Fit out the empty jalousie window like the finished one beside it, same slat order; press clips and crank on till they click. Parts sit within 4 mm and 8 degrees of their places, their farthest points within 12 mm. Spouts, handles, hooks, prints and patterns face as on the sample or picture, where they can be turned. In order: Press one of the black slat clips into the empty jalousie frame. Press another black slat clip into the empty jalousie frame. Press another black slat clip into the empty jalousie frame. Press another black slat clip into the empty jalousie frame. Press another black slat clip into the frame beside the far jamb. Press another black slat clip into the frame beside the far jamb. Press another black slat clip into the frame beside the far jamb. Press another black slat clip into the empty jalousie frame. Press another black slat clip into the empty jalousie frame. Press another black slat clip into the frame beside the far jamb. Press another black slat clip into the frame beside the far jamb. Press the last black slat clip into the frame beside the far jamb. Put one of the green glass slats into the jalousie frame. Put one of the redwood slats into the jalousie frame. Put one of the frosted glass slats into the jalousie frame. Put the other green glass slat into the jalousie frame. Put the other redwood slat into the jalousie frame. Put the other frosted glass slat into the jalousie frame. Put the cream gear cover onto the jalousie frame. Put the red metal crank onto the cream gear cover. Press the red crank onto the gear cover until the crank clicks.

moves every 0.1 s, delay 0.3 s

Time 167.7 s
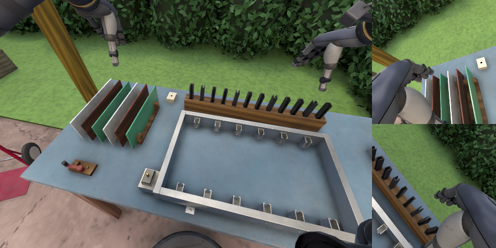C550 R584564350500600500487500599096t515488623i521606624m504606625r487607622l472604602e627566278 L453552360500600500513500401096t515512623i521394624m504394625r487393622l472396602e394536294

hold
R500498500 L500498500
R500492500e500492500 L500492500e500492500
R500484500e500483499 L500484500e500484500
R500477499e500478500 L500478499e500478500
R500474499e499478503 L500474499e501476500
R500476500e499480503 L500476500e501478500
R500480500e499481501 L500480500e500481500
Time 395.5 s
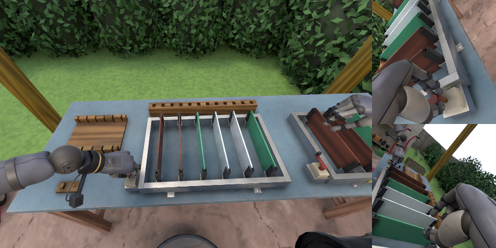C550 R611596331451587512416450521011t515529625i515565625m506543574r490541566l479539560e627589255 L447643311497599516403501476011t516470624i524445626m506442625r490457556l478458551e365568255

hold
hold
Lt499494499i499502499m500505498
Lt500498500i500501500m500502500
Lt500501500i500499500m500499500
Lt500502500i500498500m500498500
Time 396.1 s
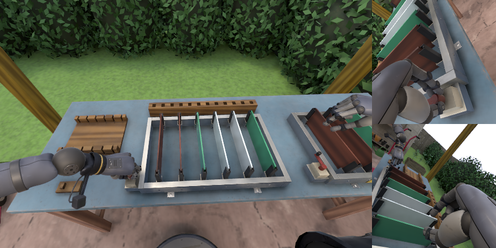C550 R611596331451587512416450521011t515529625i515565625m506543574r490541566l479539560e627589255 L447645311497599516403501476011t516470624i524445626m506442625r490457556l478458551e365569256

Lt500503500i500496500m500496500
Lt500504500i500495500m500496500
Lt500505500i500489500m500492500r500500503l500501501
Lt500501500r500501504l501502505
Lr500502507l500501504
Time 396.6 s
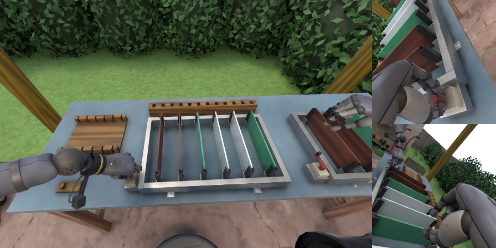C550 R611596331451587512416450521011t515529625i515565625m506543574r490541566l479539560e627589255 L447645311497599516403501476017t515473625i524442626m506439626r490457556l478458551e365569255

Lr500501504l500501503
L500498500m501500500r500499503l500500502
L500491500r500500502
L502484501r500500502l501500502
L508487503
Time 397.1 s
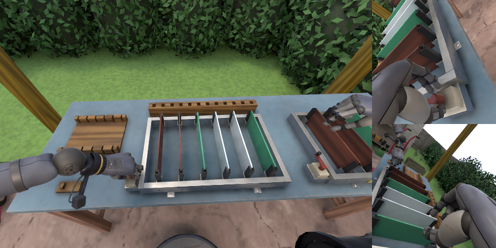C550 R611596331451587512416450521011t515529625i515565625m506543574r490541566l479539560e627589255 L447645311497599516403501476027t515475625i524432626m506432626r490459562l478460556e365569255

L514493504r500500502l501500502
L510498503
Lr500501501
L500500500l500501501
hold
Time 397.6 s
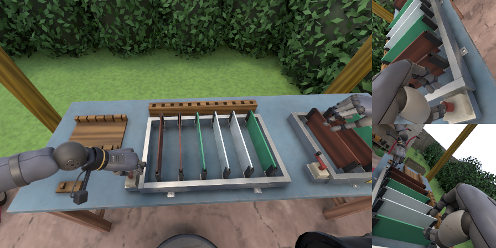C550 R611596331451587512416450521011t515529625i515565625m506543574r490541566l479539560e627589255 L451640313497599516403501476027t515475625i524432626m507432626r490459565l479460559e366569258

hold
L500503500
L500506500
L500507500
L499507500t499499500
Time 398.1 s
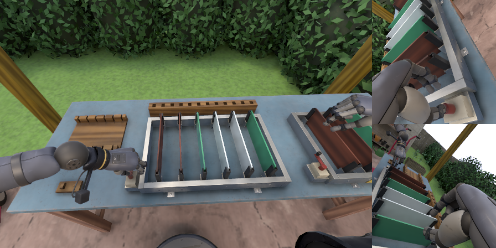C550 R611596331451587512416450521011t515529625i515565625m506543574r490541566l479539560e627589255 L451640313497599516403501476027t515475625i524432626m507432626r490460566l478461560e367569258

L499511500
L499514501t499498500
L499513501
Lt500496500
L499513502t500496500
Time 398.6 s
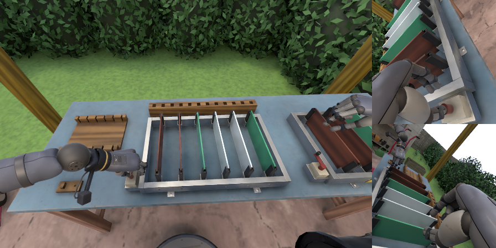C550 R611596331451587512416450521011t515529625i515565625m506543574r490541566l479539560e627589256 L451642313497599517403501476029t515477625i524432626m507432626r490460566l478461560e367570259

Lt500495500
L499512502
L499505502t500494500e499499499
L499497502e498494499
L498486503
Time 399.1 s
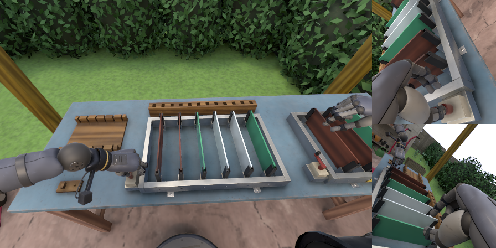C550 R611596331451587512416450521011t515529625i515565625m506543574r490541566l479539560e626589256 L451642313495599517403500476029t515476624i524432626m507432626r490460566l478461560e367570260

L496475503t500499500
L489470506t500502500
L483471511t500503500
L480472515
L480475515
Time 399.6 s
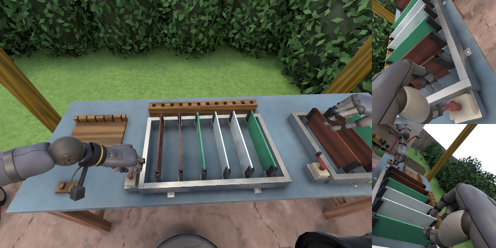C550 R611596331451587512416450521011t515529625i515565625m506543574r490541566l479539560e627589255 L450634314497599516403501476024t515471625i524432626m507432626r490460566l478461560e366566258

L485481511
L491488506
L496494502
hold
hold
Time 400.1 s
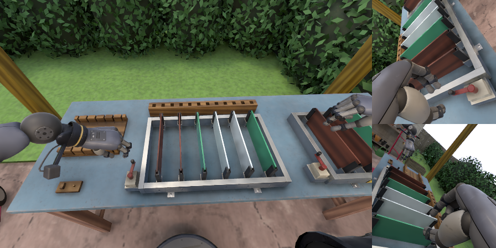C550 R611596331451587512416450521011t515529625i515565625m506543574r490541566l479539560e627589255 L440621321498599516403502476027t515474625i524432626m507432626r490460566l478461560e364560254

hold
hold
L502507497500501500500
L504515493500503500500
L506520490499504500500
L507523489499505500500
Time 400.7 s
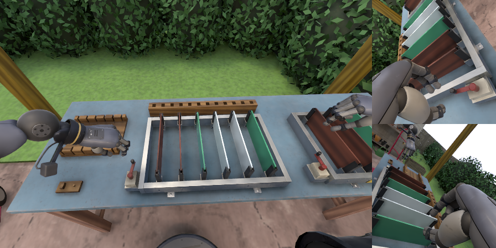C550 R611596331451587512416450521011t515529625i515565625m506543574r490541566l479539560e627589255 L440620321497599516403501476027t515474625i524432626m507432626r490460566l478461560e363560253

L508525488499505500500
L509524488499505500500e503506506
L508523489499505501500
L506521491499504501500
L504519494
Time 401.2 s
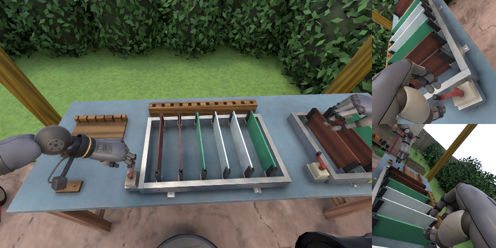C550 R611596331451587512416450521011t515529625i515565625m506543574r490541566l479539560e627589255 L443631316499599515401501484027t515474625i524432626m507432626r490460566l478461560e364564254

L501516497
L500513499
L500511500
L500507500
hold
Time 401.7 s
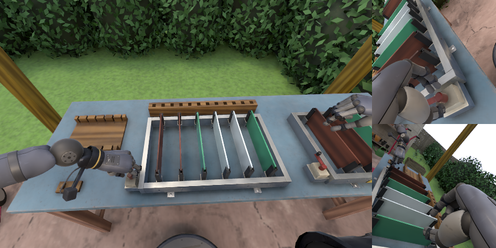C550 R611596331451587512416450521011t515529625i515565625m506543574r490541566l479539560e627589255 L446643311498599514401500489027t515474625i524432626m507432626r490460566l478461560e366568257

hold
Lt500495500i500505500m500505500
Lt500494500i500506500m500506500
Li500506500m500506500
Lt500495500i500506500m500506500
Lt500495500i500506500m500501499
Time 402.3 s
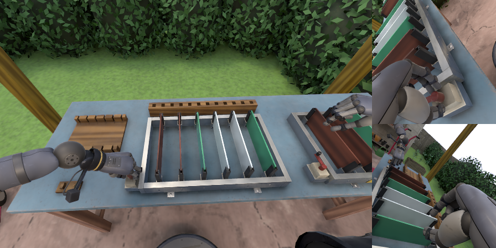C550 R611596331451587512416450521011t515529625i515565625m506543574r490541566l479539560e627589255 L446646312498599514401500489022t515472625i524434626m507435626r490460566l478461560e366569258

Lt500495500i499506500
Lt501495498i499503499m499505498
Lt502488495i498506497m499510496r500500498l501499498
Lt502484494i498508496m499512496r500500497
Li498509497l501499497
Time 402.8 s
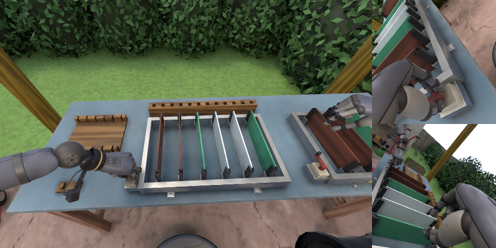C550 R611596331451587512416450521011t515529625i515565625m506543574r490541566l479539560e627589255 L446645312498599514401500489013t515467625i524441627m507437626r490460566l478461560e366569258

Lt502482494i498509497m500511496r500500497
Lt502480493i498510497m500512495r500500497l501500498
Lt503479492i498510496m499513495l500500498
Lm499513494r500500497l500500498
Lt502479492l500500498
hold
L499496500r500499497l500499498
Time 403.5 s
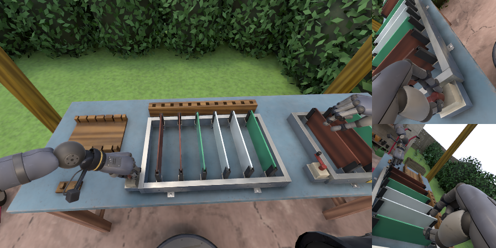C550 R611596331451587512416450521011t515529625i515565625m506543574r490541566l479539560e627589255 L446646312498599514401500489010t515465624i524442625m506439626r490460561l479460555e366569258

L499493500
hold
L500494500i498511496r500499499l500499498
hold
hold
L500493500r500499499
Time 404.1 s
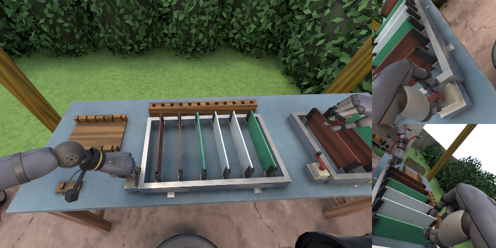C550 R611596330451587512416450521011t515529625i515565625m506543574r490541566l479539560e627589254 L446645311498599513401500489010t515465624i524441625m507438626r490459557l478459552e366569257

L500492500
L500492500
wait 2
L500490500
L500489500
hold
L500499499
hold
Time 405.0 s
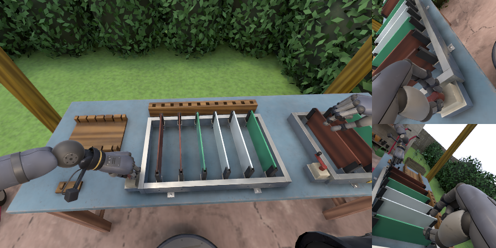C550 R611596330451587512416450521011t515529625i515565625m506543574r490541566l479539560e627589255 L446643311498599513401500489010t515465624i524441625m507438626r490458556l478458551e366569257

hold
L500497500
L500493499
L500492499
L500493500
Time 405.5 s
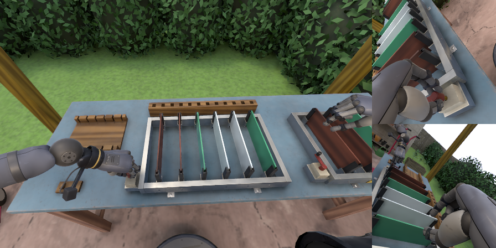C550 R611596330451587512416450521011t515529625i515565625m506543574r490541566l479539560e627589255 L446642312498599514401500489010t515465624i524441625m507439626r490458556l478458551e366568257

hold
hold
L500499500
hold
hold
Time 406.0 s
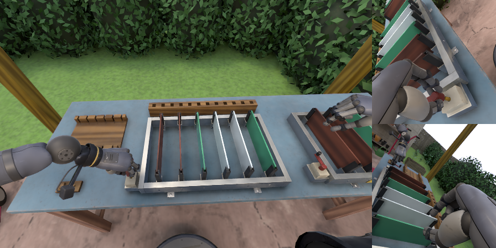C550 R611596331451587512416450521011t515529625i515565625m506543574r490541566l479539560e627589255 L446639312498599514401500489010t515465624i524441625m507439626r490458556l478458551e365567256

L500500500
L500501500501497500500t502482493i498509496m499511495r499499500
L500503499502491499500t502484494i498508497m499510496
L500504499502488499500t502486495i498507498m499509496
L500504499502490499500t501487496i499506498m500508497
L500504499502494499500t501488496
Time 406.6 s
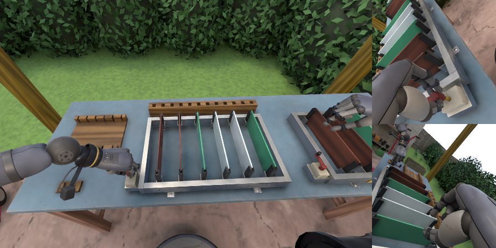C550 R611596331451587512416450521011t515529625i515565625m506543574r490541566l479539560e627589255 L446639312498599515401500485010t515465624i524442625m506439626r490457556l478458551e365567256

L500504499
L500505500t501489496m499507497
L500507500i498505498
L500508500
L500508500
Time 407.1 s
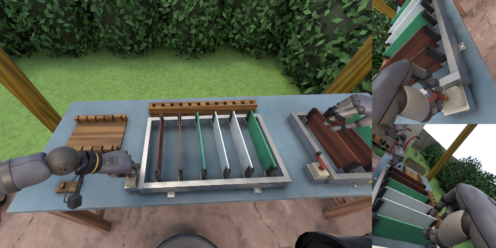C550 R611596331451587512416450521011t515529625i515565625m506543574r490541566l479539560e627589255 L446642311498598517404502473010t515466624i524442625m507439626r489457556l478458551e364568253

L500506500t500489497m500506498e501500503
Le500498502
hold
hold
L499501500500503501500
